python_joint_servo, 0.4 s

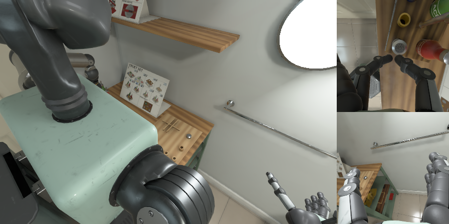R joints -30 25 67 125 -69 13 155, 408 -462 353, 91 35 -21, 30 -92 -25, 126, tips 0 -75 145, 23 74 147, 0 74 147, -23 74 147. L joints 86 90 -108 89 -68 -14 -92, 359 677 136, 0 25 -97, 100 -2 -1, 3, tips 0 13 143, 23 -102 130, 0 -8 145, -23 -99 132. Torso joints 843. Base. Camera -4 -272 851, 58 45 -68, 64 -76 4
right.servo_j([-0.516, 0.429, 1.171, 2.181, -1.198, 0.231, 2.699])
right.gripper.move(0.126)
right.move_thumb(0.000, -0.075, 0.145)
right.move_index(0.023, 0.074, 0.147)
right.move_middle(0.000, 0.074, 0.147)
right.move_ring(-0.023, 0.074, 0.147)
left.servo_j([1.501, 1.572, -1.887, 1.561, -1.182, -0.249, -1.601])
left.gripper.move(0.003)
left.move_thumb(0.000, 0.013, 0.143)
left.move_index(0.023, -0.102, 0.130)
left.move_middle(0.000, -0.008, 0.145)
left.move_ring(-0.023, -0.099, 0.132)
torso.move(0.843)
base.move(0.000, 0.000, 0.000)

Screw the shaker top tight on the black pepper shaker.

right.servo_j([-0.517, 0.428, 1.172, 2.182, -1.199, 0.232, 2.699])
left.servo_j([1.469, 1.490, -1.831, 1.410, -1.312, -0.103, -1.004])
left.gripper.move(0.008)
left.move_thumb(0.000, 0.014, 0.145)
left.move_index(0.023, -0.103, 0.129)
left.move_middle(0.000, -0.012, 0.147)
left.move_ring(-0.023, -0.102, 0.129)
